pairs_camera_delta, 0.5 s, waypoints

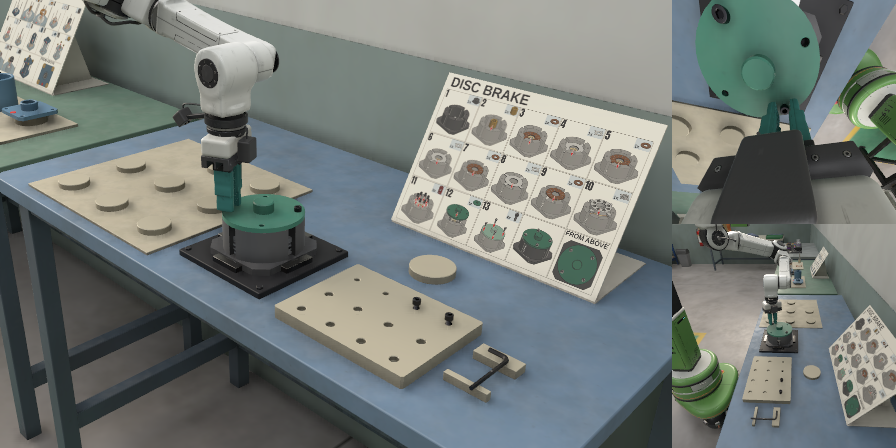R -180 -39 1321, -3 90 43, -30 40 -87, 18. Base. Camera 641, 3 -90 -43

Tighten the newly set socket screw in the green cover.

position x=+0 y=+0 z=-1 rotation rx=+2.0 ry=-57.4 rz=-27.3 | base forward=+0 left=+0 turn_left=+0.0
